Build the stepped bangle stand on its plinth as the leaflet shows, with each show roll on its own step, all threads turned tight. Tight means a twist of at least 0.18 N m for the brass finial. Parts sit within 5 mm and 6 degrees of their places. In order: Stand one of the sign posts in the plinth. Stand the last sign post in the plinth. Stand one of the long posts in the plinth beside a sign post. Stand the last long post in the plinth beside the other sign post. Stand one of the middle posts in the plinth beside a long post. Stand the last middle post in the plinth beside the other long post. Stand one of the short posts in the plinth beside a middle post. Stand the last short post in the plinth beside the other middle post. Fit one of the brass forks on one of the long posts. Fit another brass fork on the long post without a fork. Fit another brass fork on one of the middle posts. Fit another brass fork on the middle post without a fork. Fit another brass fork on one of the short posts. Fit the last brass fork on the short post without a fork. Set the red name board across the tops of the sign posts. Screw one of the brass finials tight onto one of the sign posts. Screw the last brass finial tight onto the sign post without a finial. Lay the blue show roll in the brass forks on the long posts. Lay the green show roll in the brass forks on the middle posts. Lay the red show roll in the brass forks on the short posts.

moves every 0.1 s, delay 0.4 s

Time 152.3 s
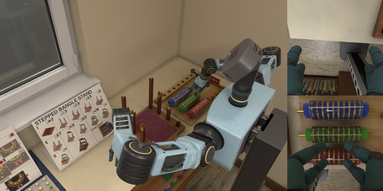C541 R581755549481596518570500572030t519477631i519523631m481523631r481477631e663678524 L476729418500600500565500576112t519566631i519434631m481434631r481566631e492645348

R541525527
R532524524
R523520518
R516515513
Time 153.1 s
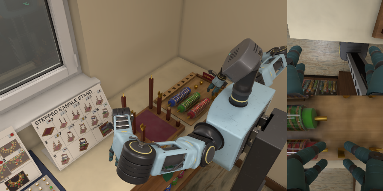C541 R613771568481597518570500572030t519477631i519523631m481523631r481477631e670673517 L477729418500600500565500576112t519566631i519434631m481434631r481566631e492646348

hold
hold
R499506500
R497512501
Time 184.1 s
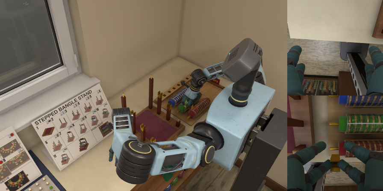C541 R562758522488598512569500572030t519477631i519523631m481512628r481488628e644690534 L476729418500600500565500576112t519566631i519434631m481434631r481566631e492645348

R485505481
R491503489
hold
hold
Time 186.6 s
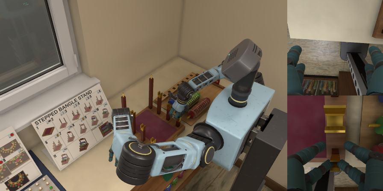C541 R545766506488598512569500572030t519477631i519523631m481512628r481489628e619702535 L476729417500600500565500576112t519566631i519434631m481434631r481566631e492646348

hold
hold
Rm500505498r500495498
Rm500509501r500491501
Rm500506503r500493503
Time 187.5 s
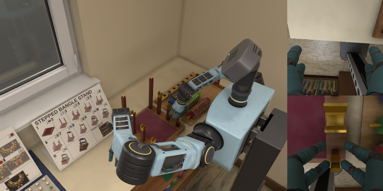C541 R545766506487598512569500572030t519477631i519523631m481519627r481482626e619702535 L476729417500600500565500576112t519566631i519434631m481434631r481566631e492646348

Rr500499502
Rr500499501
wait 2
R503488498
R507477497
R516469502
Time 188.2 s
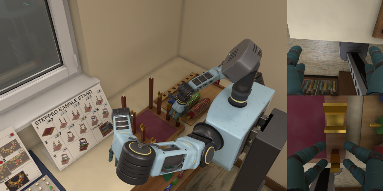C541 R545766506487598512569500572030t519477631i519523631m481523631r481477631e619702535 L476729417500600500565500576112t519566631i519434631m481434631r481566631e492646348

R526469512
R537478527
R545489539500501499500
R548498548
R548502552
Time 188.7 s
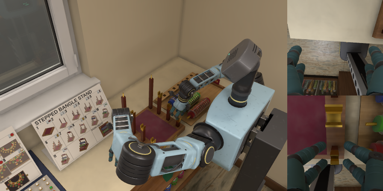C541 R547760506487598512569500572030t519477631i519523631m481523631r481477631e621700536 L476729417500600500565500576112t519566631i519434631m481434631r481566631e492646348

R547503554
R545504555
R544505556
R544506556
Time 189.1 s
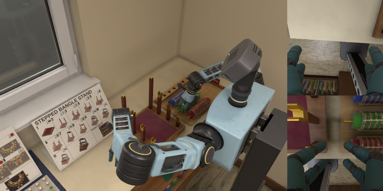C541 R560755516487598512570500572030t519477631i519523631m481523631r481477631e639692536 L476729417500600500565500576112t519566631i519434631m481434631r481566631e492646348

R544506556
R543505554
R537504547
R530503538
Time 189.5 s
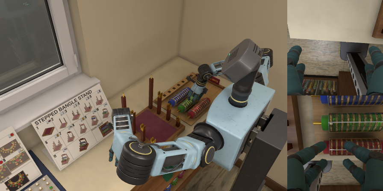C541 R576756535488599512570500572030t519477631i519523631m481523631r481477631e657683529 L476729418500600500565500576112t519566631i519434631m481434631r481566631e492646348

R519501523
R510500511
hold
hold
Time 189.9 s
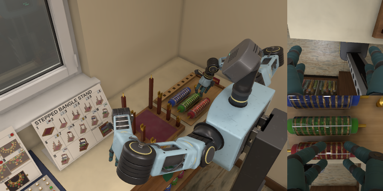C541 R590759553488599512570500572030t519477631i519523631m481523631r481477631e664677523 L477729418500600500565500576112t519566631i519434631m481434631r481566631e492646348

hold
hold
hold
hold
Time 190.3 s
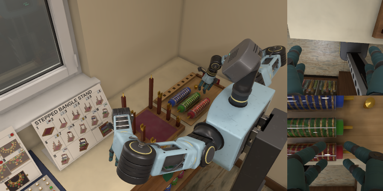C541 R595759559488599512570500572030t519477631i519523631m481523631r481477631e666676522 L476729418500600500565500576112t519566631i519434631m481434631r481566631e492646348

R500499498
hold
hold
R500500499
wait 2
B501499505
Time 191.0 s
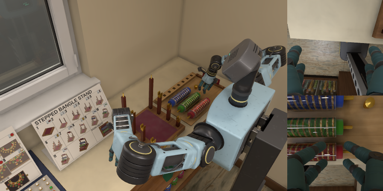C541 R595759559488599512570500572030t519477631i519523631m481523631r481477631e666676522 L476729418500600500565500576112t519566631i519434631m481434631r481566631e492646348

B503496518
B506493536
B509491551
B510489559
B510488559
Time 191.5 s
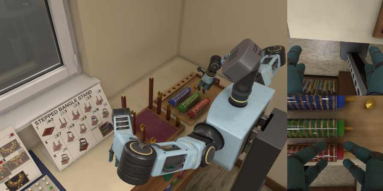C541 R593759559488598512569500572030t519477631i519523631m481523631r481477631e665676523 L477729417500600500564500577112t519566631i519434631m481434631r481566631e493646348

R501499499 B509490552
B507493538
B503496520
hold
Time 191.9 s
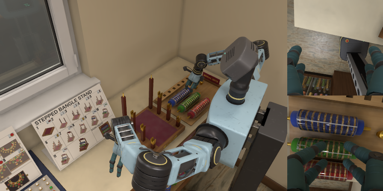C541 R570759563486599510557500582030t519477631i519523631m481523631r481477631e649676536 L477729404500600500552500586112t519566631i519434631m481434631r481566631e502646340

hold
hold
hold
hold
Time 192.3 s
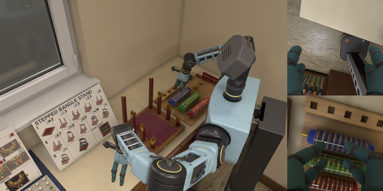C541 R556759564485599509549500587030t519477631i519523631m481523631r481477631e635676546 L479729397500600500543500590112t519566631i519434631m481434631r481566631e512646333

R509500507500501500500t500501500i500498500m500499500
R520500514500502500500t500506498i500490497m500490497r500509497
R534500524500504500500t500504500i500496500m500497500r500503500
R542501530500505500500t500507498i500489497m500490497r500511497
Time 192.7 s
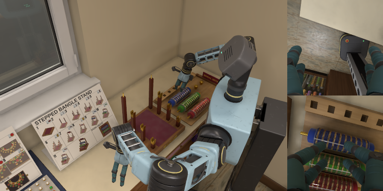C541 R557759563485599509549500587030t519477631i519523631m481523631r481477631e635676546 L479729397500600500544500590112t519566631i519434631m481434631r481566631e512646334

R549501536500506500500t500500501i500502501m500502501r500499501
R552501540500507500500
R555501542500507500500r500496502
R555501542500507500500e514494489
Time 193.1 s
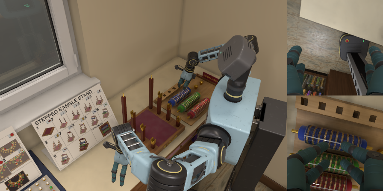C541 R564759569486599509552500586020t519481630i519517630m481517630r481482630e638673544 L479729397500600500544500590112t519566631i519434631m481434631r481566631e512646334

R556501542501507500500
R555501542501507500500
R556501542501508500500
R555502541501507500500
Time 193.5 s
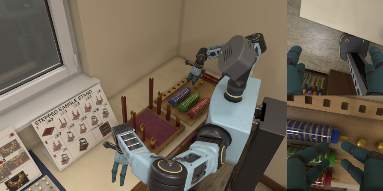C541 R581760582486599509558500581021t519481631i519518631m481518631r481482631e644668540 L479729397500600500544500590112t519566631i519434631m481434631r481566631e512646334

R552504540501506499500
R548508538501505499500
R540511534500504499500
R533513529
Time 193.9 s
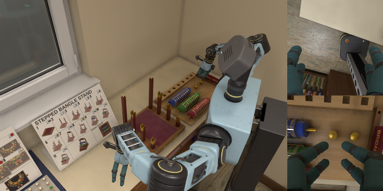C541 R600761596486598511565501576021t519481631i519519631m481519631r481481631e647668537 L479729397500600500544500590112t519566631i519434631m481434631r481566631e512646334

R524512522
R517510515
R510506508
hold
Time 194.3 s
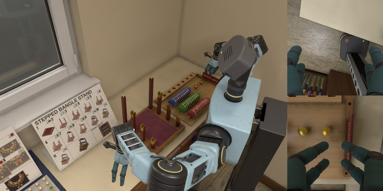C541 R616764609487599511569501572021t519481631i519519631m481519631r481481631e645671539 L479729397500600500544500590112t519566631i519434631m481434631r481566631e512646334

hold
R500499499501500500500
hold
hold
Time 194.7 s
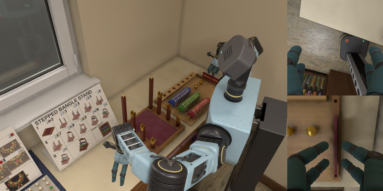C541 R621767614487599511569501572021t519481631i519519631m481519631r481481631e641675542 L479729397500600500544500590112t519566631i519434631m481434631r481566631e512646334

R500508499
R500517500
R499525500
R498528500501501500500
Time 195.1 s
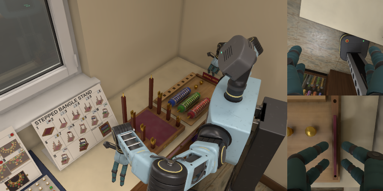C541 R621767614488599512569500572021t519481631i519519631m481519631r481481631e641675543 L479729397500600500544500590112t519566631i519434631m481434631r481566631e512646334

R498525500
R499519500
R500511499
hold
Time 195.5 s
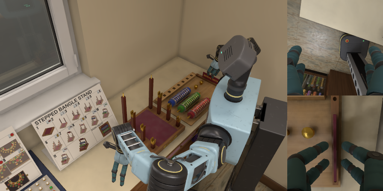C541 R621773615487599512569500572021t519481631i519519631m481519631r481481631e639677544 L479729397500600500544500590112t519566631i519434631m481434631r481566631e512646334

hold
hold
hold
hold
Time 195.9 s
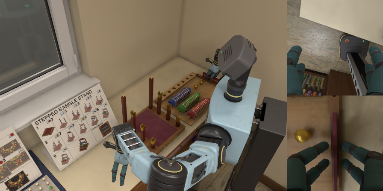C541 R620780615488598512570500571021t519481631i519519631m481519631r481481631e635680546 L479729397500600500544500590112t519566631i519434631m481434631r481566631e512646334

hold
R500498499
hold
hold
R500499499
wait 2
Rt500505500i500495500m500496500r500505500
hold
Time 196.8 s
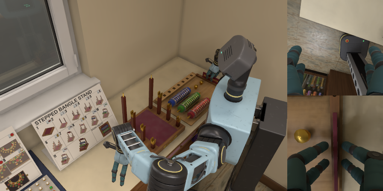C541 R620780615488598513570500571021t519481631i519519631m481519631r481481631e635680546 L479729397500600500544500590112t519566631i519434631m481434631r481566631e512646334

Rt500505500m500496500r500505500
Rt500505500i500495500m500496500r500505500
Rt500505500i500495500m500496500r500505500
Rt500505500i500495500m500496500r500505500
Rt500505500i500495500m500496500r500505500
Rt500501500i500499500m500496500r500505500
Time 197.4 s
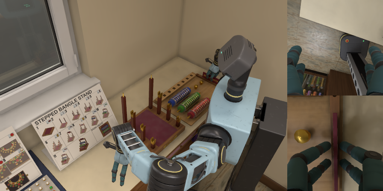C541 R620780615488598513570500571013t519486631i519515631m481516631r481485631e635680546 L479729397500600500544500590112t519566631i519434631m481434631r481566631e512646334

Rm500496501r500505500
Rt500509496i500487494m500489495r500511494
Rt500517492i500475487m500478488r500522487
Rt500522487i500467479m500469479r500531478
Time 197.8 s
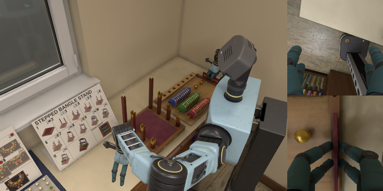C541 R620780615488598513570500571003t519491631i519511631m481511631r481490631e635680546 L479729397500600500544500590112t519566631i519434631m481434631r481566631e512646334

R501494499m500470480
R501486499r500529480
R499475497
R496465495500502500500
R489456491500505500500e524483486
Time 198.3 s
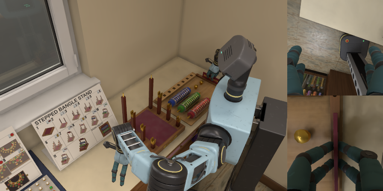C541 R620780615488598513570500572000t519493631i519509631m481509631r481493631e635680546 L479729397500600500544500590112t519566631i519434631m481434631r481566631e512646334

R480450485500509500500
R470449478500514500500
R460451472500519500500
R454454468499522500500
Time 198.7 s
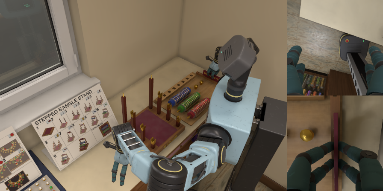C541 R620773615488598513570499571000t519493630i519509631m481509631r481493631e638677544 L479729397500600500544500590112t519566631i519434631m481434631r481566631e512646334

R451457465499523501500
R450458465499523501500
R450458464500523501500
R451457465500523500500e496498503
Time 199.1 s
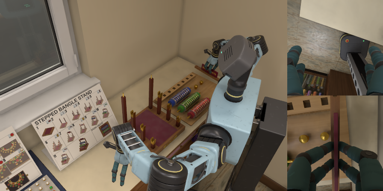C541 R611757609490598515580499560000t519493630i519509631m481509631r481493631e646670538 L479729397500600500544500590112t519566631i519434631m481434631r481566631e512646334

R451457464499523500500e493505507
R450457465499523501500e487509512
R450458465499523501500t500519489
R450458465499523500500
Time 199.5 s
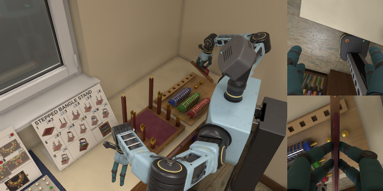C541 R594743598494598517593499537000t519494630i519509631m481509631r481493631e648664536 L479729397500600500544500590112t519566631i519434631m481434631r481566631e512646334

R450458464499524500500
R450458464499524500500
R450459464499523500500
R452463466499521500500
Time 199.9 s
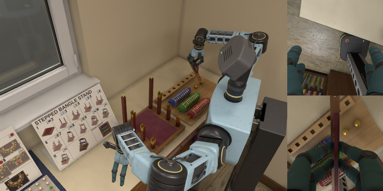C541 R577729587498598518599500512000t519494630i519509631m481509631r481493630e644666539 L479729397500600500544500590112t519566631i519434631m481434631r481566631e512646334

R456470467499519500500e441527519
R459476469499516500500e446508512 Le499498502
R457479467499515500500e449491508 Le500498501
R453480463500515500500e447479505 Le500499501
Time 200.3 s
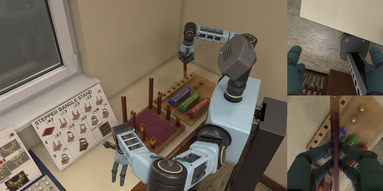C541 R561714576503598518599500484000t519493630i519509631m481509631r481493630e632674547 L479729397500600500544500590112t519566631i519434631m481434631r481566631e512646334

R448484458501516500500e444478501
R445489455501515500500e441479496 Le499502500
R443495454500514500500e441479491
R444498454500512501500e443476486
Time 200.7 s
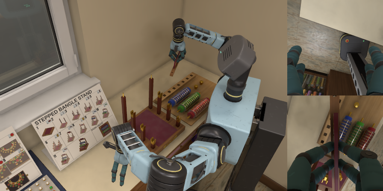C541 R546706566506599515593500464000t519493630i519509631m481509631r481493630e614679553 L479729397500600500544500590112t519566631i519434631m481434631r481566631e512645334

R444499454500512501500e444471480
R445500453500512501500e445469474
R446501454500511501500e447471469
R448501455500510502500e448479466
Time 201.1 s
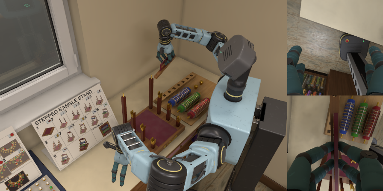C541 R527702552510598515586499448000t519493630i519509631m481509631r481493630e594672553 L479729397500600500544500590112t519566631i519434631m481434631r481566631e512645334

R453502459500508502500e453488466
R460504463500506502500
R470505470
R479505477
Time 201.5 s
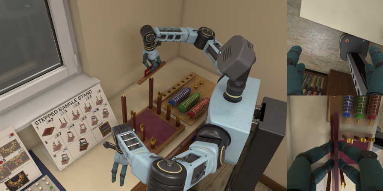C541 R508702537513598513578499437000t519493630i519509631m481509631r481493630e575662545 L479729397500600500544500590112t519566631i519434631m481434631r481566631e512646334

R487504485
R494502492
Rt500519490i500468479m500470479
hold
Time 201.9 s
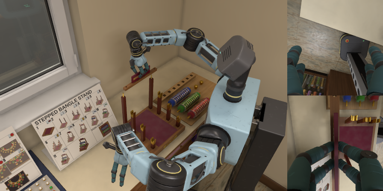C541 R493703524513598513572500430000t519493630i519509631m481509631r481493630e560658534 L478729396500600500544500590112t519566631i519434631m481434631r481566631e512646334

hold
hold
hold
R503500501
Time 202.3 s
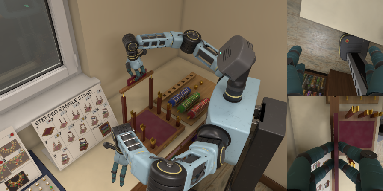C541 R489704521512598513572500431000t519493630i519509631m481509631r481493630e557659531 L479729396500600500544500590112t519566631i519434631m481434631r481566631e512646333

hold
R503500501
hold
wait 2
R503501501500500499500
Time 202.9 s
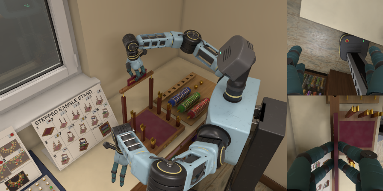C541 R489704521512598513572500431000t519493630i519509631m481509630r481493631e557659532 L479729396500600500544500590112t519566631i519434631m481434631r481566631e512646333

R504502502501500499500
hold
R503501501
R502500500
hold
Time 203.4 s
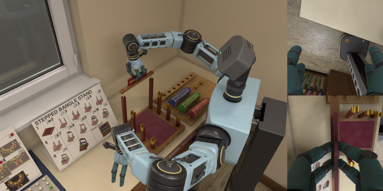C541 R490705521513598513572500431000t519493630i519509631m481509630r481493631e557659532 L479729396500600500544500590112t519566631i519434631m481434631r481566631e512646333

hold
R501501500500501500500
R500502500
R500503500
R501504500
R502506500
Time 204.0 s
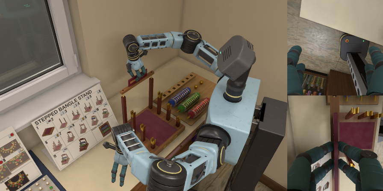C541 R490705521513598514572500431000t519493630i519509631m481509630r481493631e557659532 L479729397500600500544500590112t519566631i519434631m481434631r481566631e512646333

R502508500
R502510500
R502512500
R502512500
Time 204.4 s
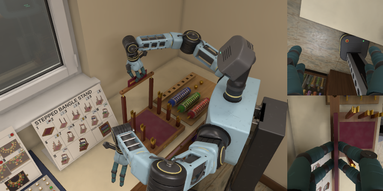C541 R490707521513598513571500430000t519493630i519509631m481509630r481493631e557660532 L479729397500600500544500590112t519566631i519434631m481434631r481566631e512646333

R502511500
hold
hold
hold
